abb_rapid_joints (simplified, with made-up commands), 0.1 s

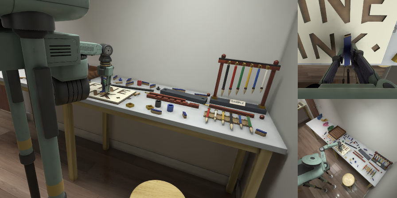R joints -90 105 94 95 76 85 -25, 624 357 857, 0 0 -100, 36 -93 0, 17. Torso joints 618. Base. Camera -35 -592 1243, 71 61 -36, 68 -73 8
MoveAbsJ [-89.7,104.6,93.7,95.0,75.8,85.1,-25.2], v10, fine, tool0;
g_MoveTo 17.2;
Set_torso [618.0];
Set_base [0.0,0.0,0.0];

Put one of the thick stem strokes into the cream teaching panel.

MoveAbsJ [-89.5,104.3,94.0,94.8,76.1,84.8,-25.2], v20, fine, tool0;
g_MoveTo 0.2;
